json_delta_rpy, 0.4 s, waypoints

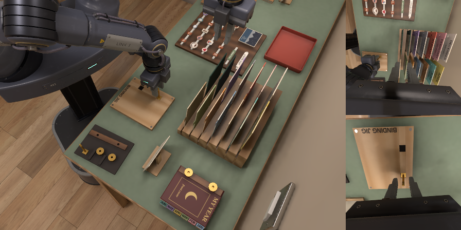R 340 213 864, 2 0 -100, -46 89 -1, 28. L 448 364 1112, 1 0 -100, 91 41 0, 18. Base. Camera 827 -42 1654, -41 26 -87, 56 83 -1

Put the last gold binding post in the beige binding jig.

{"right": {"position": {"x": 1.4, "y": -14.4, "z": 34.9}, "rotation": {"roll": 0.0, "pitch": 0.1, "yaw": 0.0}}, "left": {"position": {"x": 0.0, "y": 0.2, "z": -0.1}}, "base": {"forward": -0.1, "left": -0.1, "turn_left": 0.0}}
